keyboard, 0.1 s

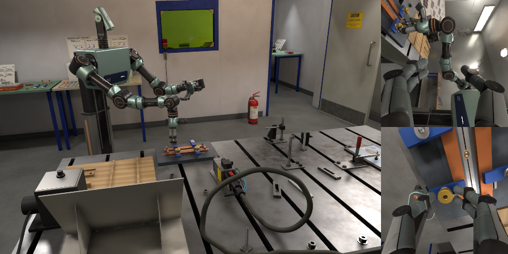R -119 639 1543, 0 100 0, -9 0 -100, 33, tips 0 -26 145, 12 25 147, -12 25 147. L -72 413 1814, -52 4 -85, -8 -100 0, 64, tips 0 41 146, 12 -40 147, -12 -40 147. Base. Camera 707, -1 34 94, 100 4 0

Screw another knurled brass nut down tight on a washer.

R> x6 thumb 0 4 0 index 0 -5 0 middle 0 -6 -1 L> x1
